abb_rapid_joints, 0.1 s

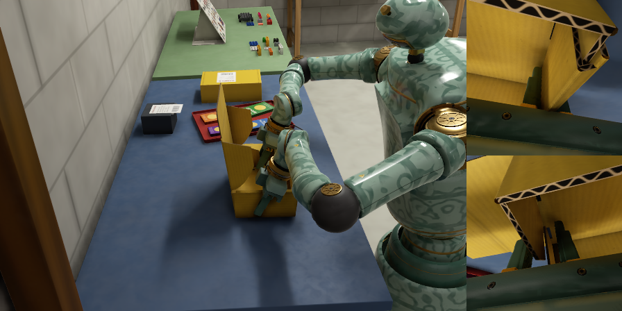R joints 92 37 -88 121 88 -106 117, 519 -124 27, 40 0 -92, 0 100 0, 30. L joints 95 36 -91 120 85 -104 119, 527 117 26, 43 1 -90, -1 100 0, 9. Torso joints 188. Base. Camera 523 1128 768, 5 -87 -50, -100 -4 -5
T_ROB_R: MoveAbsJ [91.8,37.1,-87.6,120.8,87.7,-106.3,117.4], vmax, fine, tool0;
T_ROB_R: g_MoveTo 29.7;
T_ROB_L: MoveAbsJ [94.5,35.6,-91.4,119.6,85.4,-103.7,118.9], vmax, fine, tool0;
T_ROB_L: g_MoveTo 9.3;
Set_torso [188.0];
Set_base [0.0,0.0,0.0];

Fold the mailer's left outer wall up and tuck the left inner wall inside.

T_ROB_R: MoveAbsJ [91.9,37.0,-87.4,120.4,88.0,-106.3,117.0], vmax, fine, tool0;
T_ROB_L: MoveAbsJ [92.2,35.4,-92.1,118.5,82.4,-101.9,117.9], vmax, fine, tool0;
T_ROB_L: g_MoveTo 8.4;
Set_torso [186.6];
Set_base [0.0,-0.1,0.0];
